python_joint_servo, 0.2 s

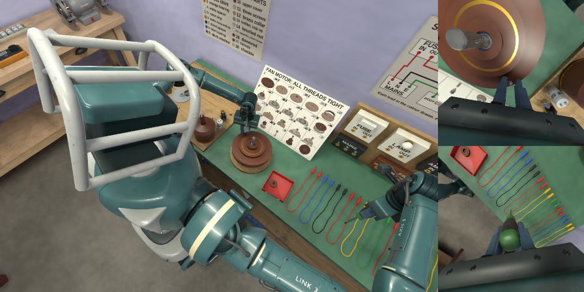R joints 115 83 -108 92 -87 97 -54, 401 -508 272, 0 0 -100, 89 -46 0, 29. L joints 86 13 -108 78 -90 71 -92, 492 33 92, 0 0 -100, -39 92 0, 17. Torso joints 449. Base. Camera -10 -288 928, 36 37 -85, 67 -74 -3
right.servo_j([2.013, 1.446, -1.889, 1.606, -1.511, 1.693, -0.942])
right.gripper.move(0.029)
left.servo_j([1.502, 0.234, -1.877, 1.363, -1.571, 1.242, -1.606])
left.gripper.move(0.017)
torso.move(0.449)
base.move(0.000, 0.000, 0.000)

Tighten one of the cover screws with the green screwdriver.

right.servo_j([2.012, 1.447, -1.889, 1.607, -1.512, 1.691, -0.942])
right.gripper.move(0.000)
left.servo_j([1.501, 0.229, -1.879, 1.353, -1.567, 1.240, -1.114])
